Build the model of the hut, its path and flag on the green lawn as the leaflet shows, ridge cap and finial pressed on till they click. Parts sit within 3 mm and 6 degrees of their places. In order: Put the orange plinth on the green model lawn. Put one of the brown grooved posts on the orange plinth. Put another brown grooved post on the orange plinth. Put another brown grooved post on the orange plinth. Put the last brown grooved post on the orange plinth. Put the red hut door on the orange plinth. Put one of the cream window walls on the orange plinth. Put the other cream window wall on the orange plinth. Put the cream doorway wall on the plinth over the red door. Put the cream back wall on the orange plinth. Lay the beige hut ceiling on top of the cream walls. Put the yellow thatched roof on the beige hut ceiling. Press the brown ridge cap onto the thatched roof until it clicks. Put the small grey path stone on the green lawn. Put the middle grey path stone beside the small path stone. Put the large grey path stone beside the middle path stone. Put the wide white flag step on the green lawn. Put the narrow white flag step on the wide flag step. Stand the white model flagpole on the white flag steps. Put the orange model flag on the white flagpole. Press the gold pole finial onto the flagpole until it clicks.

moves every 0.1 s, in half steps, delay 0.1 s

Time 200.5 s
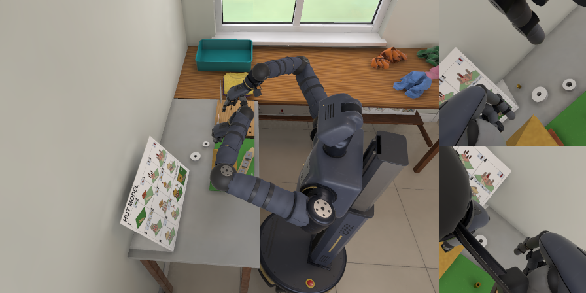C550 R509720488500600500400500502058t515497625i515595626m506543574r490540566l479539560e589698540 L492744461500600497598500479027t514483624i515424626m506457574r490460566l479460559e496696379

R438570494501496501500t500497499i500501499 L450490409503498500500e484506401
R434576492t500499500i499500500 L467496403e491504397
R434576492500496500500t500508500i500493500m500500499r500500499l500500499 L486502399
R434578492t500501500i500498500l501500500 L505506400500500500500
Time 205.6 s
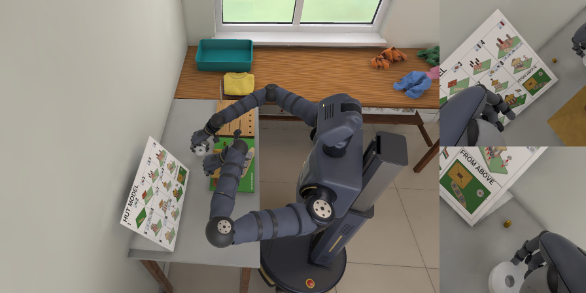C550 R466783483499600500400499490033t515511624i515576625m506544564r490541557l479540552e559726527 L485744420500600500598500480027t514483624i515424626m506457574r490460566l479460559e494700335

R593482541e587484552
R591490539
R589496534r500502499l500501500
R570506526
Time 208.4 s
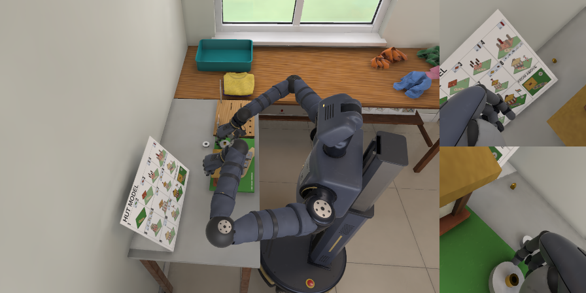C550 R496788496499600500400499491034t515511625i515576625m506545562r490543555l478542551e587726541 L486744420500600500598500480027t514483624i515424626m506457574r490460566l479460559e494700335

R500506500
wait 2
Rt500506500i501494500
Rt500501500i500500501
Rt500498500i500502500
Rt500498500i500503500
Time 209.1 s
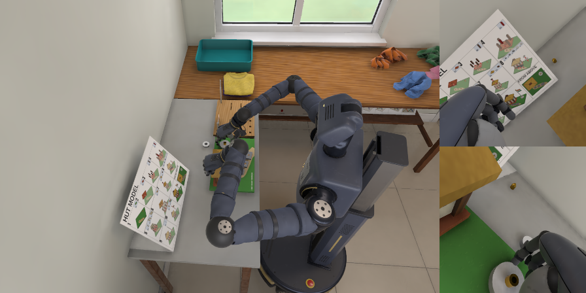C550 R496788496499600500400499491036t515509625i515576626m506545562r490543555l478542551e588726541 L486744420500600500598500480027t514483624i515424626m506457574r490460566l479460559e494700335

Rt500497500i500505500
Rt500494500i500510500m500499503r500499502l500499501
Rt500493500i500512500m500498507r500496504l501498505
Ri500512500m500499509r500499505l500499503
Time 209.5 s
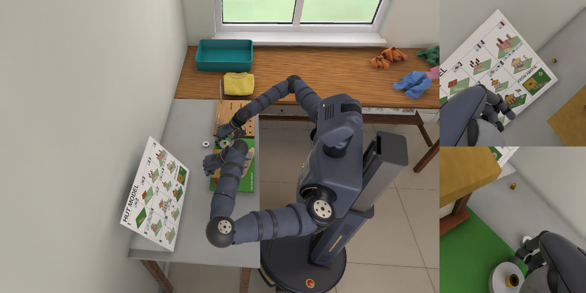C550 R496788495499600500400499491041t515507625i515582626m506544564r490542557l478542552e587726541 L486744420500600500598500480027t514483624i515424626m506457574r490460566l479460559e494700335

Rt500495499i500507499r500499503l501498505
Ri500499500m500501505r500501504l501499504
Rr500500504
R503504500t500501500i500496500m500500502r500499505l500500503
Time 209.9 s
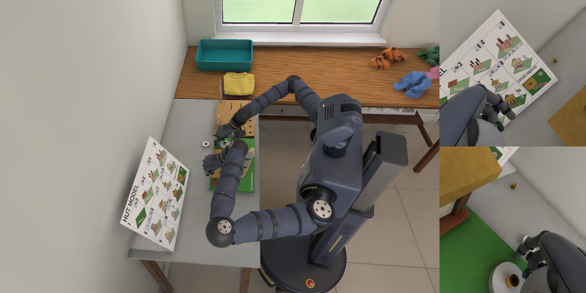C550 R496789495500600500400500491050t515503624i515591625m506544573r490541562l479539558e587726541 L486744420500600500598500480027t514483624i515424626m506457574r490460566l479460559e494700335

Rt500507501i500494501r500499503l500500501
Rt500512501i501490501m500500498r500500499l500500499
Rt501515500i501487500m500500497r500500497l501500497
Rm500500497
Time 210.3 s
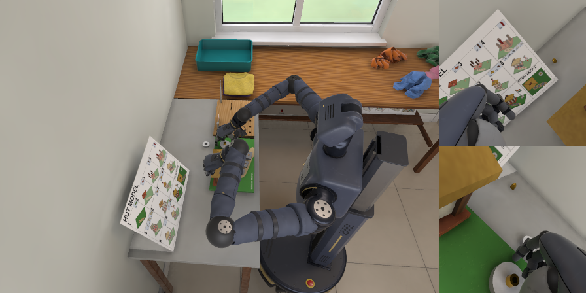C550 R496788495499600500400499491042t515507625i515585626m506544573r490540565l479539558e587726541 L486744420500600500598500480027t514483624i515424626m506457574r490460566l479460559e494700335

R501498501t501511499i501491499m500500497r500500497l501501497
R500484500m500500497r500500497
R493472501t500503500i500499500m500500497l500500498
R484464504t499501500i499502500r500501499l500500499
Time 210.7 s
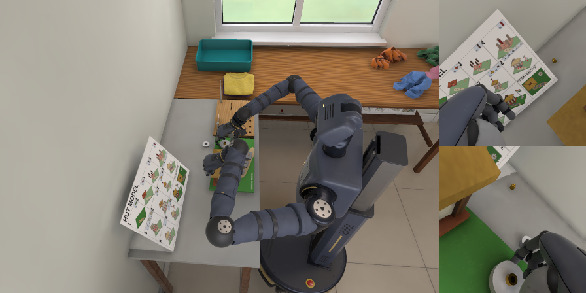C550 R496786496500600500400500491034t516512624i516578625m506544569r490540561l479540555e588726541 L485744420500600500598500480027t514483624i515424626m506457574r490460566l479460559e494700335

R466464505m500500501r500501501l500500501e473480493
R442466509t500501500i500506500m500500506r500500503l500499502
R429480513t500502500i500500501r500499506l500499505
R422498515i500499500m500500505
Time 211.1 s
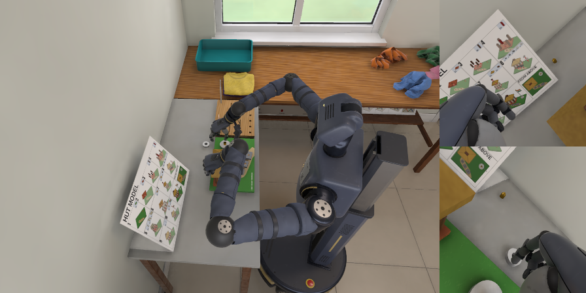C550 R485779498500600500400500491036t515512624i515582626m506543573r491540563l479539557e580722539 L485744420500600500598500480027t514483624i515424626m506457574r490460566l479460559e494700335

R428514512m500500502r500500502l500500502
R441530508r500500501l500500501
R458534505
R477528503
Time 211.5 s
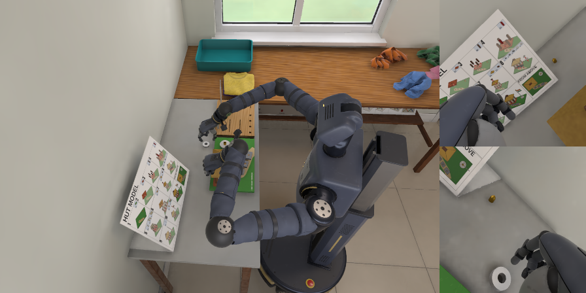C550 R471784500500600500400500491032t515514624i515580625m506543574r491540566l479539560e569726533 L485744420500600500598500480027t514483624i515424626m506457574r490460566l479460559e494700335

R493520501
hold
hold
hold
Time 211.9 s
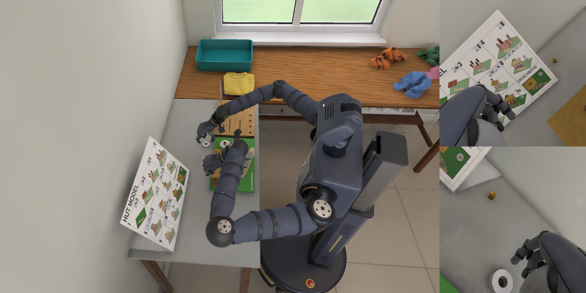C550 R471787500500600500400500491032t515514624i515580625m506543574r491540566l479539560e568727533 L486744420500600500598500480027t514483624i515424626m506457574r490460566l479460559e494700335

R500506500500498500500
R500514500
R501518499
R503520500
R500516500e494502497
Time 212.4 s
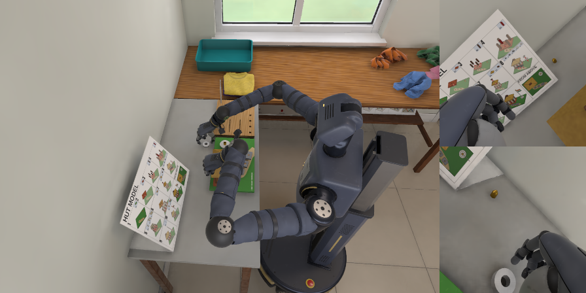C550 R471790500500600500400500490032t515514624i515580625m506543574r491540566l479539560e568729532 L485744420500600500598500480027t514483624i515424626m506457574r490460566l479460559e494700335

R500512500e496498499
hold
hold
hold
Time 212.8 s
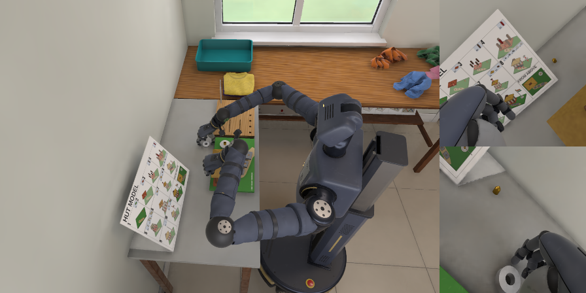C550 R471792500500600500400500490032t515514624i515580625m506543574r491540566l479539560e568728532 L485744420500600500598500480027t514483624i515424626m506457574r490460566l479460559e494700335

Rt500505500i500495500
R500500500
Ri500495500
Rt500504500i500495500
Rt500504500i500495500
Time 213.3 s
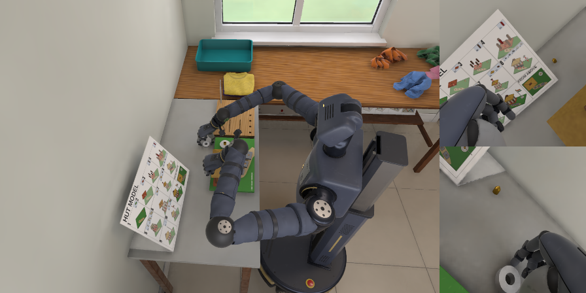C550 R471792500500600500400500490026t515518624i515575625m506543574r491540566l479539560e568728532 L485744420500600500598500480027t514483624i515424626m506457574r490460566l479460559e494700335

Rt500504500i500495500
Rt500504500i500495500
Rt500499500i500499500
Rt500504499i501495499m500500499r500501499l500500499
Rt500509498i501491498m500500497r500500497l501500498
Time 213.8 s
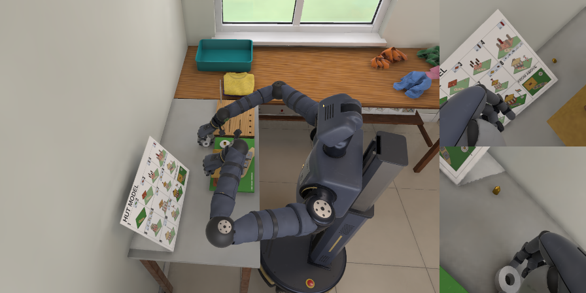C550 R471792500500600500400500490021t515521625i515571626m506543574r491540566l479539560e568728532 L486744420500600500598500480027t514483624i515424626m506457574r490460566l479460559e494700335

Rt501512498i501489498l501500497
Ri501489498m500500497r500500497
Rt501511498i501488498m500500497r500500497l501500497
Rt501511498m500500497
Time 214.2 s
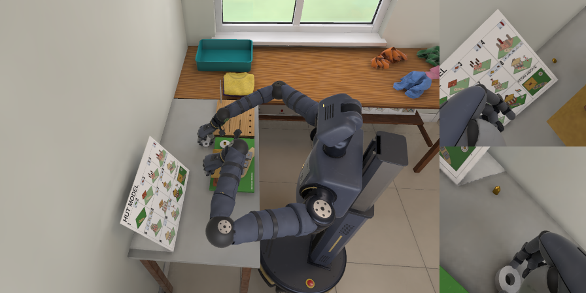C550 R471792500500600500400500490019t515523624i515570625m506544571r491540563l479539557e568728532 L486744420500600500598500480027t514483624i515424626m506457574r490460566l479460559e494700335

Rm500500497r499500497l500500498
Rm500500497r499500497l500500498
hold
R501494501m500500497r500501497l500501498
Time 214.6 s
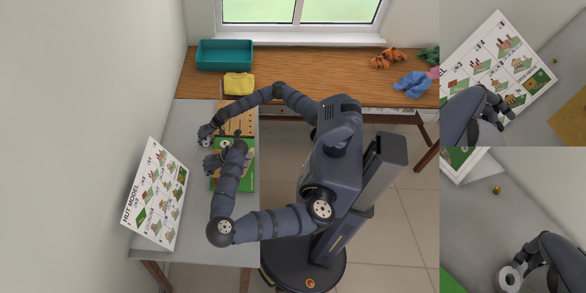C550 R471792500499600500400500490019t515523624i515570626m507544567r490540560l479539554e568728532 L486744420500600500598500480027t514483624i515424626m506457574r490460566l479460559e494700335

R503482500
R514464495
R535452491i502489497m500501498r500501499l500501499
R555450488
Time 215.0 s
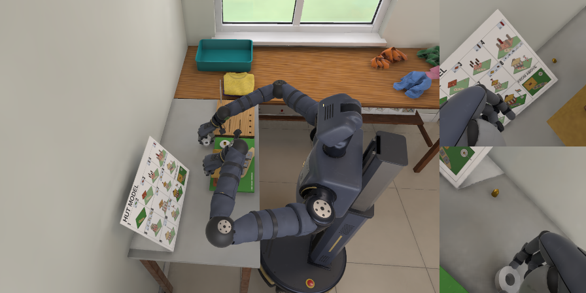C550 R473787499500600500400500490019t515523624i515569626m507544564r490541557l479540552e572725535 L485744420500600500598500480027t514483624i515424626m506457574r490460566l479460559e494700335

R574458487
R582470487r500501499l500501499
R584484488e562486523
R567500491
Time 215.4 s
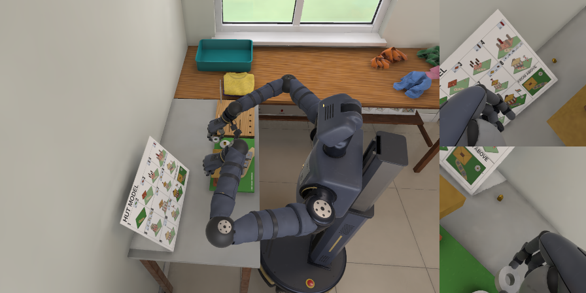C550 R487779497499600500400499490020t515523624i515569625m507545563r490541557l478541551e581723539 L486744420500600500598500480027t514483624i515424626m506457574r490460566l479460559e494700335

R537514495r499501499
R514518497500500497500
R506510500
hold
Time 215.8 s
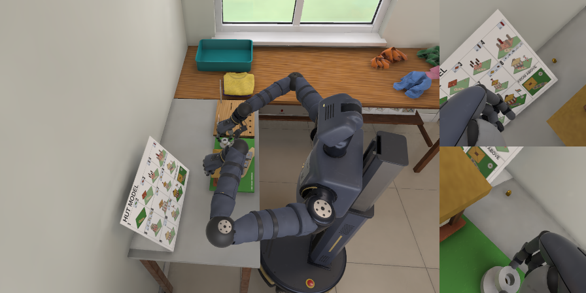C550 R497781496500600500400500490020t515523624i515569625m507545563r490542556l478542551e589723542 L486744420500600500598500480027t514483624i515424626m506457574r490460566l479460559e494700335

hold
hold
R499500499499500501500
R497502500499500504500
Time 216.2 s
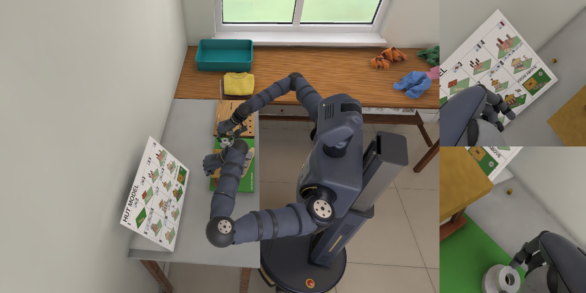C550 R497781496500600500400500490020t515523624i515569625m507545563r490542556l478542551e589723542 L486744420500600500598500480027t514483624i515424626m506457574r490460566l479460559e494700335

R500504500
R501506501
R500508500
R500510500
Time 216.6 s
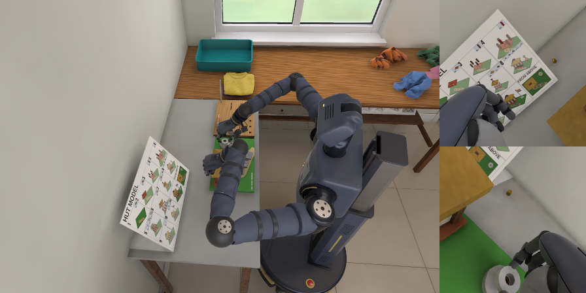C550 R497782496498600500400498490020t515523624i515569625m507545563r490542556l478542551e589724542 L486744420500600500598500480027t514483624i515424626m506457574r490460566l479460559e494700335

R500510500
R500510500
R501510499
R501510499
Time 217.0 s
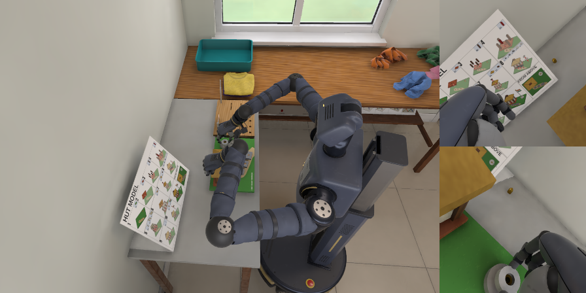C550 R497784496498600500400498490020t515523624i515569625m507545563r490542556l478542551e589724542 L486744420500600500598500480027t514483624i515424626m506457574r490460566l479460559e494700335

R500506500
hold
hold
Rt501506499i501494499
Rt499500500i500499500
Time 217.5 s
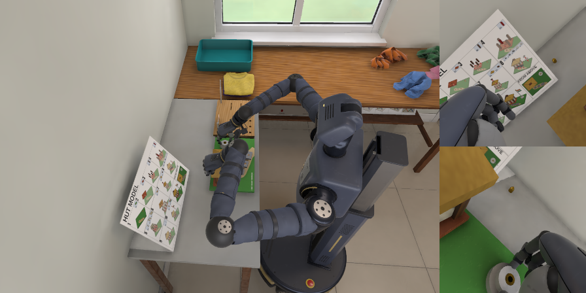C550 R497785496498600500400498490020t515523624i515569625m507545563r490542556l478542551e589725541 L486744420500600500598500480027t514483624i515424626m506457574r490460566l479460559e494700335

Rt500498500i500501500
Rt500497500i500502500
Rt500496500i500504500
Rt500495500i500507500m500499503r500499502l500499501
Ri500507500m500500506r500498506l501497503
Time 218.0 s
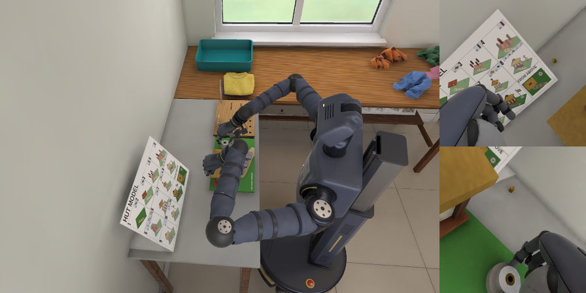C550 R497785496498600500400498490025t515519624i515573625m507545563r490542556l478542551e589725541 L486744420500600500598500480027t514483624i515424626m506457574r490460566l479460559e494700335

Rt500498500i500504500m500500506r500499505l500499504
Ri500501500m500500506r500499503l501499503
Rm500499505r500500502l501500505
R500490500m500499504r500500502
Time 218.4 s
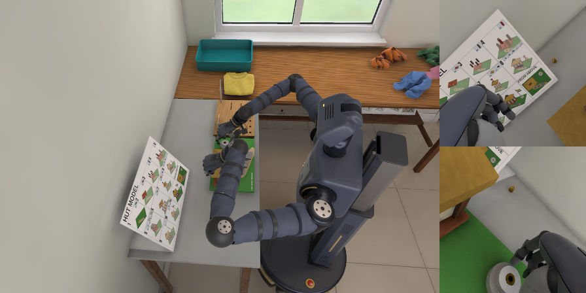C550 R497785496498600500400498490030t515516624i515578625m507544571r490541561l478540555e589725541 L486744420500600500598500480027t514483624i515424626m506457574r490460566l479460559e494700335

R500474500r500500502l500500504
R501460510497506500500r500500502l500500502
R501450530494514500500r500500502
R499446554492520500500t500508500i500492500r500500503
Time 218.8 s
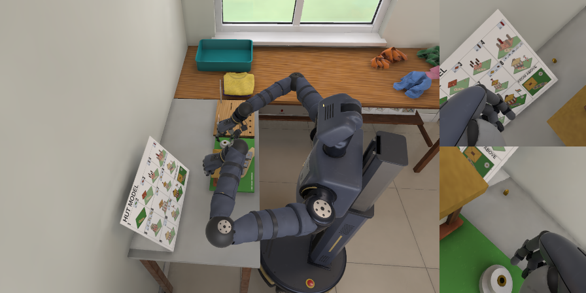C550 R497778499498600498400498495030t515516624i515578625m507543574r490541564l478539559e591722542 L485744420500600500598500480027t514483624i515424626m506457574r490460566l479460559e494700335

R496444576490522498500t500502500i500498500
R496446588490522498500t501507499i501494499m500500499r500500499l501500499e532478507
R495450592492520500500t500504500i500495500m500500501r501500500l501500500e527478507
R495454595493518501500i500496500
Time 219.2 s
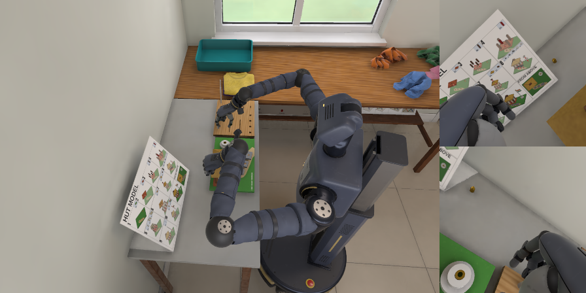C550 R496767514498600491401499510022t515521624i516572625m507543573r490540565l479539559e597719543 L485744420500600500598500480027t514483624i515424626m506457574r490460566l479460559e494700335

R495456598493518501500t500503500i499497500r500500501
R495458598493516501500t500504500i500496500
R492460597494516500500t500502500i500497500m500501500
R492460597494516500500t500506499i501493499m500500498r500500498l500500498
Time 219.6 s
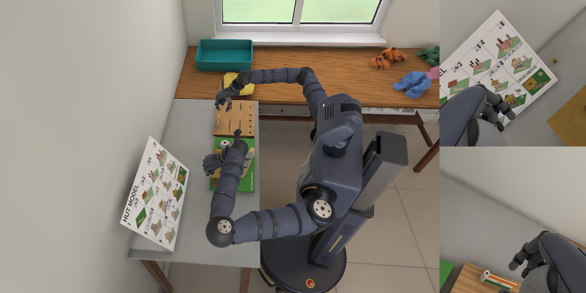C550 R495757536496599486403499523015t515526624i515568625m507543574r490540566l479539559e601717544 L486744420500600500598500480027t514483624i515424626m506457574r490460566l479460559e494700335

R493460596494516503500t500501500i500499500m499500500r500499500l500499500
R495462598494518503500t500505499i500495499m500500499r500500499l500500499
R495464598494518503500t500499501i499502501m500500501r500500501l500500501e475486497
R495466598494518503500e470482495
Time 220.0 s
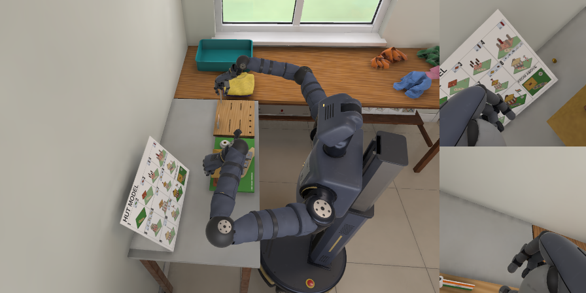C550 R493749557492598482407499536009t515530624i516563625m506543573r490540565l479539559e598715544 L486744420500600500598500480027t514483624i515424626m506457574r490460566l479460559e494700335

R495466600494518503500
R497476595493522504500t500499500i500501500
R499488582493524504500
R499502559494520503500
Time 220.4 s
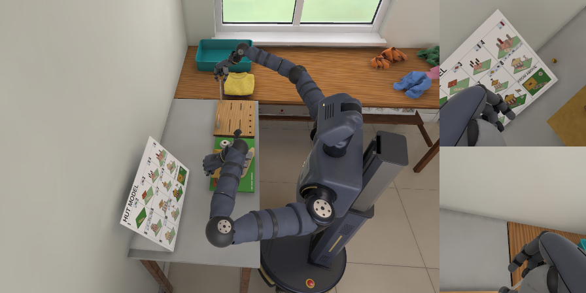C550 R492743578487596477413500549012t515528625i515566626m507543574r490540566l479539559e590712542 L485744420500600500598500480027t514483624i515424626m506457574r490460566l479460559e494700335

R500516528497514503500
R501526507
R500530500500502500500
R500530500
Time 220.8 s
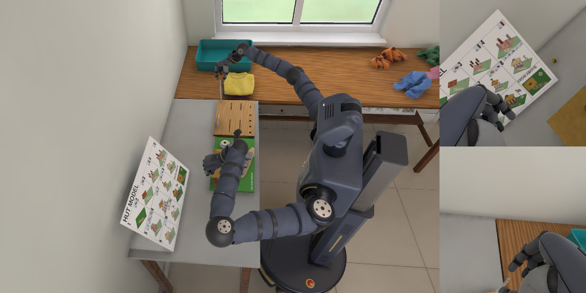C550 R492747584484596476417500556012t515527624i515566626m506543574r490540566l479539559e588714541 L486744420500600500598500480027t514483624i515424626m506457574r490460566l479460559e494700335

R500530500
R501530499
R501528499
R500528500
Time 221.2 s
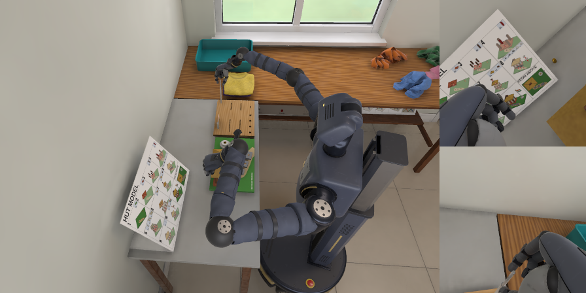C550 R492754584484596476418500557012t515527624i515566626m506543574r490540566l479539559e589717542 L486744420500600500598500480027t514483624i515424626m506457574r490460566l479460559e494700335

R500528500
R500522500
R500510500
hold
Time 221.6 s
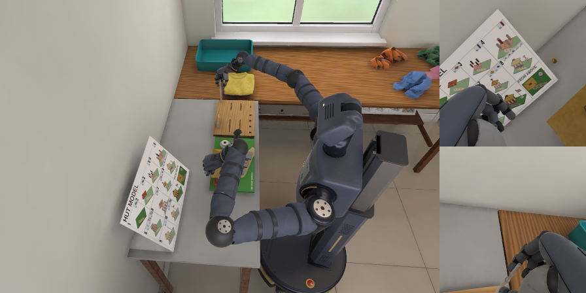C550 R492759584484596476418500557012t515527624i515566626m506543574r490540566l479539559e589719542 L485744420500600500598500480027t514483624i515424626m506457574r490460566l479460559e494700335

hold
R501504499
R501512499
R500516500
R500518500
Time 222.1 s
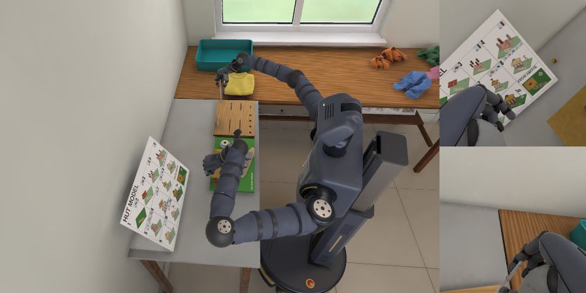C550 R493760584484596476418500557012t515527624i515566626m506543574r490540566l479539559e589720542 L485744420500600500598500480027t514483624i515424626m506457574r490460566l479460559e494700335

R500516500e503500500
R500512500
hold
hold
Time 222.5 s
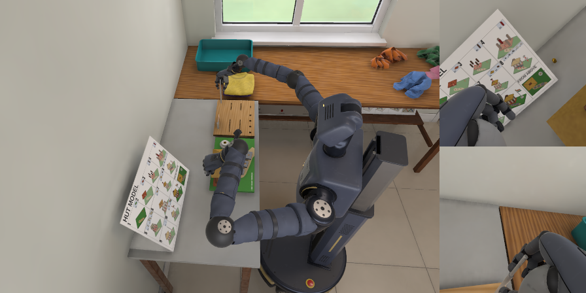C550 R492763584484596476418500557012t515527624i515566626m506543574r490540566l479539559e589720542 L485744420500600500598500480027t514483624i515424626m506457574r490460566l479460559e494700335

Rt500505500i500495500
Ri500494500
Rt500505500i501494500
Rt500505500i501494500
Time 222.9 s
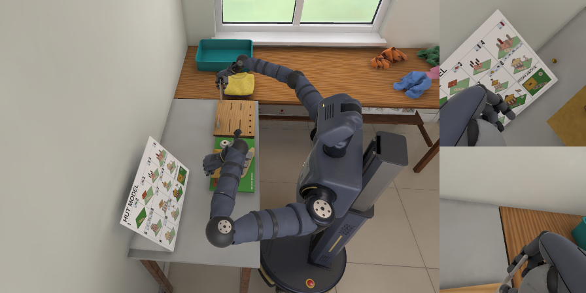C550 R492763584484596476418500557006t515532624i515562626m506543574r490540566l479539559e589720542 L485744420500600500598500480027t514483624i515424626m506457574r490460566l479460559e494700335

Rt500504500i501495500
Rt500504500
Rt500504499i500495499
Rt500507498i501492497m500500497r500500497l500500498
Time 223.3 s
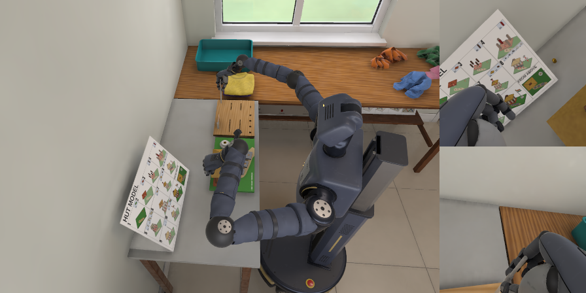C550 R492763584484596476418500557000t515536625i516557626m506543574r490540566l479539559e589720542 L486744420500600500598500480027t514483624i515424626m506457574r490460566l479460559e494700335

Ri501492497l501500497
Rt501507498i502492498m500500497r500500497
Ri501493498m500500497r500500497l501501497
Rm500500497r500500497
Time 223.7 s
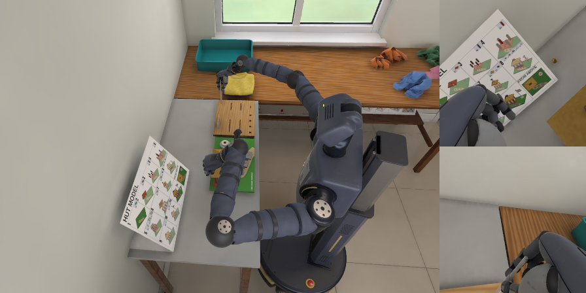C550 R492763584484596476418500557000t515537624i517555626m507543571r490540563l479539557e589720542 L486744420500600500598500480027t514483624i515424626m506457574r490460566l479460559e494700335

Rt501506498i500494498m500500497r500500497l500500498
R500498500t501504499i501496499m500500497r500501498l500501498
R500486500t501503499i501497499m500501499r499501499l500501500
R501472496501498501500m500500501r499501501l500500501
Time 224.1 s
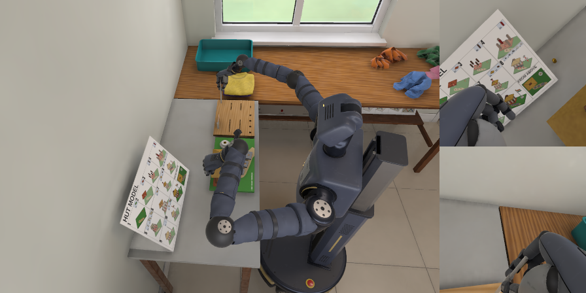C550 R492763584484596476418500557000t515536624i516555626m507543567r490541559l479540554e589720542 L486744420500600500598500480027t514483624i515424626m506457574r490460566l479460559e494700335

R502462479501492501500t501502499i500498499m500500502r500500502l500499502
R502460459500486500500t501504499i500497499m500500502r500500502l500499502
R505464431499480499500t501507498i501494498l500500501
R507470407499476499500t501508498i501493498m500500499r500501499l500501499
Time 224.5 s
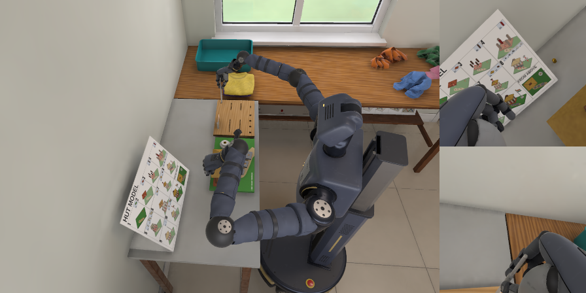C550 R493755577485596475413500550000t515536624i516556626m507544569r490541561l478540556e592718542 L486744420500600500598500480027t514483624i515424626m506457574r490460566l479460559e494700335

R507478395500476500500i501492497m500500497r500501498l501501498e538492505
R506486391499476501500r500500497l501501498e530492505
R504492390497478500500m500500497r500501497l500500498
R504494390499480499500i501493498m500501498l500500498
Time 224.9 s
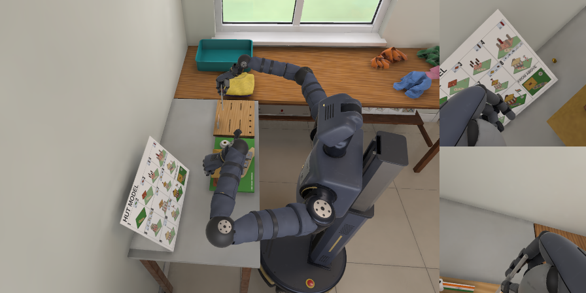C550 R494751554490596473406499534000t515537624i516555625m507544567r490541559l479541554e599716544 L486744420500600500598500480027t514483624i515424626m506457574r490460566l479460559e494700335

R504496390500480500500
R504498390499480501500
R504500390497480500500
R504502390499480499500t500506498i501494498e490496498
